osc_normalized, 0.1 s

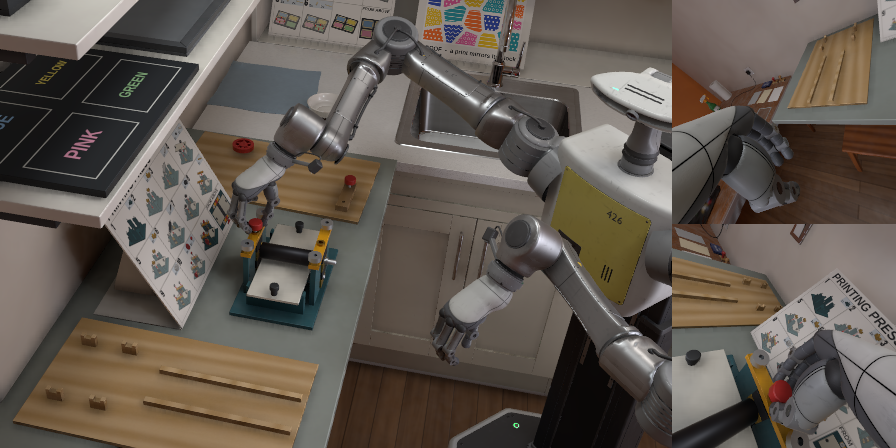R 633 -465 150, -1 0 -100, 99 -15 -1, 21, tips 16 32 134, 26 70 135, 7 69 134, -11 45 61. L 526 57 183, 0 -1 -100, -100 2 0, 30, tips 15 -28 134, 25 -74 135, 7 -73 135, -11 -74 131. Base. Camera 1345 787 1235, -48 -64 -60, -83 56 6

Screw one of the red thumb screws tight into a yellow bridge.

[-0.004, -0.003, 0.001, -0.007, 0.013, -0.349, 0.88, 0.000, 0.000, 0.000, 0.000, 0.005, 0.006, 0.000, 0.000, 0.000, 0.000, 0.012, -0.005, 0.000, 0.000, 0.000, 0.000, 0.000, 0.000, 0.43, 0.000, 0.000, 0.000, 0.000, 0.000, 0.000, 0.000, 0.000, 0.000, 0.000, 0.000, 0.000, 0.000, 0.000, 0.000]
